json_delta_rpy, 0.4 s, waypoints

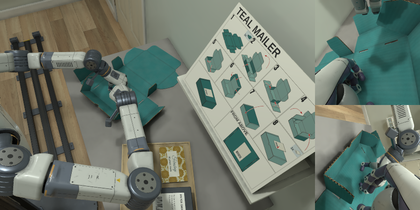R 522 -68 110, 44 4 -90, -9 100 0, 28, tips 15 26 124, 24 68 125, 6 69 125, -10 40 65, -22 40 57. L 573 52 -1, 1 -1 -100, -56 83 -1, 27, tips 15 -18 107, 16 -76 108, 6 -44 74, -10 -40 66, -21 -39 60. Base. Camera 170 -659 1096, 37 41 -83, 74 -67 0

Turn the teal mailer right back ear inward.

{"right": {"position": {"x": 70.8, "y": 5.5, "z": 13.1}, "rotation": {"roll": 0.0, "pitch": 0.2, "yaw": 0.0}, "grip": 0.32, "thumb": {"thumb_x": 0.0, "thumb_y": -1.9, "thumb_z": 0.0}, "index": {"index_x": 0.0, "index_y": 0.9, "index_z": 0.0}, "middle": {"middle_x": -0.2, "middle_y": 0.9, "middle_z": 0.0}, "ring": {"ring_x": 0.0, "ring_y": 0.0, "ring_z": 1.0}, "little": {"little_x": 0.8, "little_y": -1.0, "little_z": 2.3}}, "left": {"position": {"x": -2.8, "y": 3.0, "z": -15.5}, "rotation": {"roll": 0.2, "pitch": 0.7, "yaw": -0.2}, "grip": 0.33, "thumb": {"thumb_x": 0.9, "thumb_y": 4.0, "thumb_z": 1.8}, "index": {"index_x": 0.0, "index_y": -1.1, "index_z": 1.0}, "middle": {"middle_x": 0.0, "middle_y": -0.1, "middle_z": -0.4}, "ring": {"ring_x": -0.1, "ring_y": 0.3, "ring_z": 0.2}, "little": {"little_x": -0.1, "little_y": 0.0, "little_z": -0.1}}}
